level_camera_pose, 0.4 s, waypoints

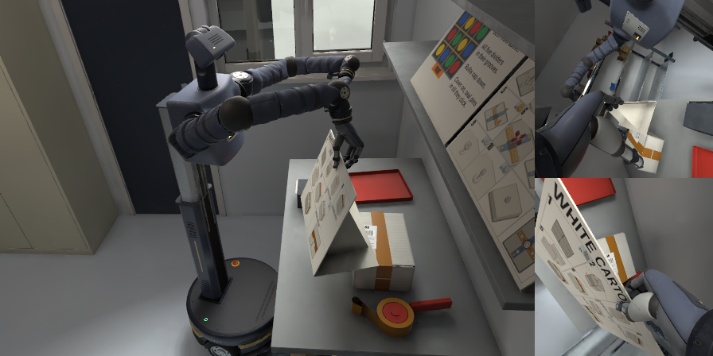R 167 673 1008, -42 80 -43, 83 53 17, 0, tips 17 42 124, 21 55 125, 4 51 125, -11 49 120, -27 49 109. L 229 702 1457, 3 83 -56, 72 37 58, 96, tips 15 12 123, 22 -105 124, 4 -106 125, -12 -107 122, -28 -103 103. Base. Camera 1095, -4 57 82, 100 8 0
R542668502458580457583553517000t500500500i500500500m500500500r500500500l500500500 L557676614503583444572537558096t500500500i500500500m500500500r500500500l500500500 B500500500

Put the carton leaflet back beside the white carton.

R542668503458580457583553517000t500540475i498475487m501487493r500499499l501500499 L557676615503583444572537558096l500498499 B500500444
